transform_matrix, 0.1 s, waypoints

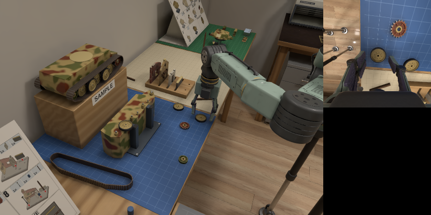R 601 19 31, 1 0 -100, 100 -9 1, 60. Base. Camera 589 814 667, 17 -76 -63, -97 -25 4
matrix: 0.088 0.996 0.007 0.601 0.996 -0.088 -0.003 0.019 -0.002 0.008 -1.000 0.031; gripper: 0.060
base: 0.000 0.000 0.000

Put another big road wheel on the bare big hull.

matrix: 0.088 0.996 0.007 0.601 0.996 -0.088 -0.003 0.019 -0.002 0.007 -1.000 0.031
